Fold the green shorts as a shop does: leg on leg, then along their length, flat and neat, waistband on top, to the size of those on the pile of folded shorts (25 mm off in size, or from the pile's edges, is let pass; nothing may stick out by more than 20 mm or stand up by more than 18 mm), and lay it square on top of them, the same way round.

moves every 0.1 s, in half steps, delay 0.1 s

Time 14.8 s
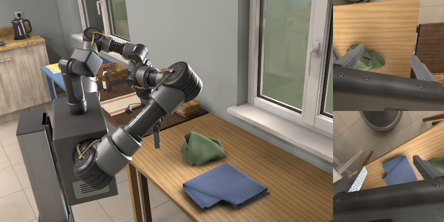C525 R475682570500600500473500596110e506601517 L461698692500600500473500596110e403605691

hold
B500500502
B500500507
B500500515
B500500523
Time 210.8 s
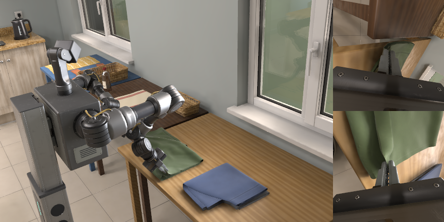C525 R480761629545584529570446546004e491661625 L438760727559572538560430539003e372681759

R491504495503500497500e467512533 L492500493503500499500e480508501
hold
hold
hold
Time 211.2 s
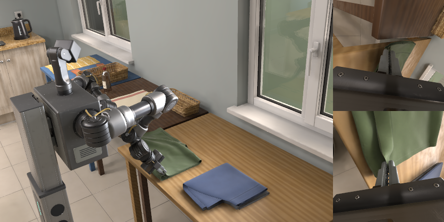C525 R479762628546583530570445545004e486663629 L437760726559571539560430538003e369682759

hold
R499500497500500500500
R497500497499500502500 L497502497
R495500496497500503500 L495504496e484512503
R493500495496500505500 L494506493e478514503
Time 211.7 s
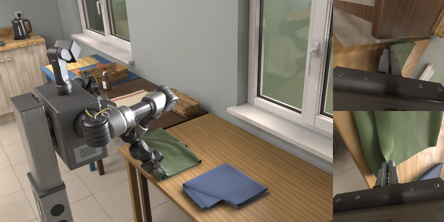C525 R479762628546584529570446546004e487662628 L437761725559571539560430538003e368683759

R493502495495500507500 L492506493e476514502
R491502495497500508500 L494504493e480512501
R493502495498500506500 L493504495e483510500
R495500496499500504500
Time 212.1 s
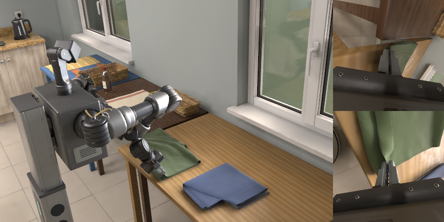C525 R477762627542586528573450547004e491661624 L435762724559571539560430538003e364686759

hold
hold
hold
hold
R500500500500500500511 L500500500500500500512
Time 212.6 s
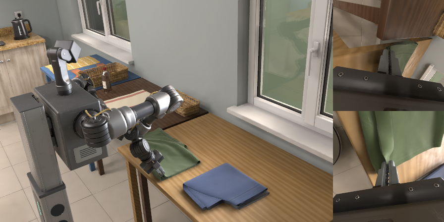C525 R477762627541587527573451547004e492661624 L435762724559571539560430538003e364686759

hold
hold
hold
hold
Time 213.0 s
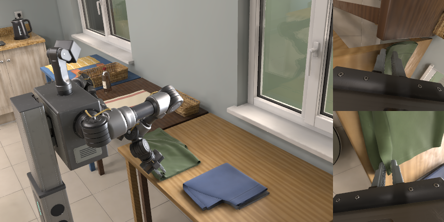C525 R477762627541587527573451547015e492661623 L435762724559571539560430538015e364686759

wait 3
R497500497497500503500 L499500497
R494500493496500505500 L499500497497500501500e511494500
R489498490492500510500 L497500497497500503500e523488500
R486498491491500512500 Le522490499
R490498492
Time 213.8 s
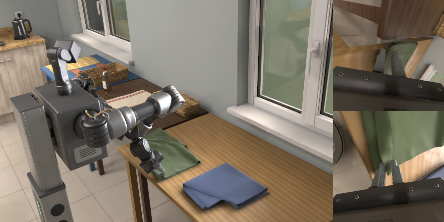C525 R476762626539589525574454549015e494660621 L435762724559572538560430539015e366685759

R494500498499500504500 L497502501
hold
L499500502
hold
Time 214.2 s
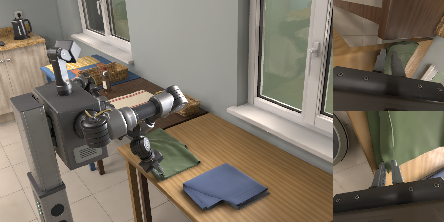C525 R475762625535591522576458550015e497659618 L434762724558572538561431539015e367684759

hold
R499498497499500502507 L499498497500500500505e511496498
R497494497 L497496497e525488496
R495490496499500504500 L495492492497500501500e555478490
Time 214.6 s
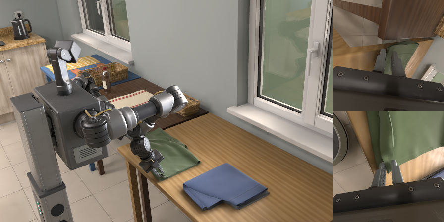C525 R474762625534591522576459550015e498659617 L434762724558572538561431539016e369683759

R493486495498500506500 L493486495499500504500e587472485
R493482495495500507500 L495480496499500504500e610458474
R495480496495500507500 L497476503e612444467
R496478499495500507500 L498472506499498504500e592436470
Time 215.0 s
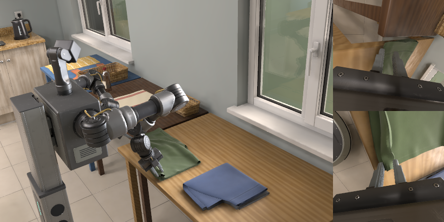C525 R473760624532593521578462550022e499656615 L433759722558573536562432540020e382679756

R496474499495500509500 L497470508498498506500e567432475
R496470501494500511500 L498468506497498509500e536436490
R496468501494500511500 L499468504495498513500e508440501
R497466503494498511500 L501462503493498514500e490442505
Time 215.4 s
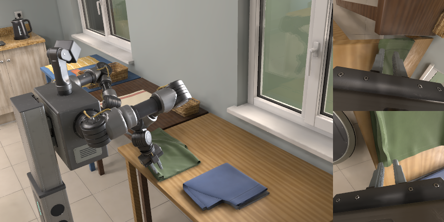C525 R473755624527595517580468552022e502650610 L433753723555576535563435541020e395667752

R498464506493498512500 L501460503491500514500e477442511
R498460510491500512500 L501458503491500514500e476442508
R498454512491500512500 L506452502491500514500
R500452513492500510500 L506450502491500514500
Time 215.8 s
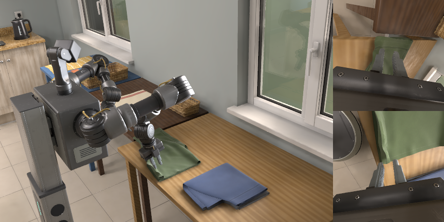C525 R472747625518598512582478553022e504638601 L433745723547583531569444545020e390652754

R500456511494500511500 L506452502491500512500
R502464511495500509500 L505460504494500511500
R502474507495500507500 L506472502495500507500
R501486504 L504486501
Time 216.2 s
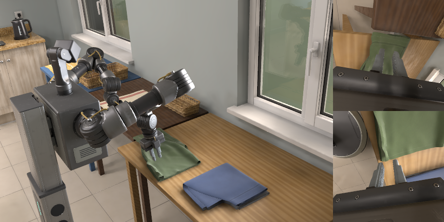C525 R472739627513599508583485554022e505633597 L434737724541587527573451548020e387645755

L502494501
hold
hold
hold
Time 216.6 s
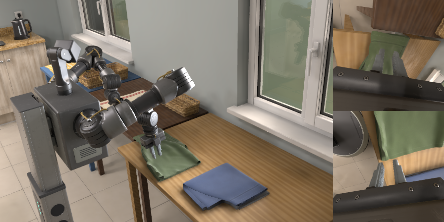C525 R472737628511599507583487554022e504631596 L435735724540588526574453548020e386643755

B500500496
B500500483
R501500498 B500500464
L503500497 B500500448
B500500439
